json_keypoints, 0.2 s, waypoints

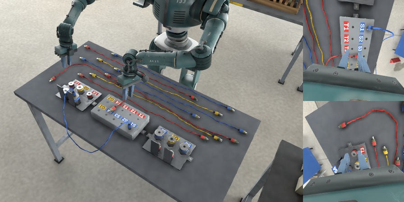R 509 -405 144, 18 -9 -98, -98 8 -19, 26. L 518 28 162, 21 2 -98, 96 -18 20, 26. Base. Camera 1171 571 1069, -57 -35 -74, -55 83 3
{"right": {"points": [487.0, -394.6, 261.3, 531.3, -406.8, 148.0, 486.6, -403.2, 139.4]}, "left": {"points": [493.0, 25.5, 279.6, 540.3, 23.7, 167.0, 496.3, 32.2, 157.6]}, "base": [0.0, 0.0, 0.000]}

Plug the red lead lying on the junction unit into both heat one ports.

{"right": {"points": [481.8, -398.8, 252.9, 530.7, -414.8, 142.2, 486.4, -420.7, 132.9]}, "left": {"points": [486.0, 9.9, 276.4, 538.6, 10.0, 166.1, 497.7, 28.1, 156.1]}}
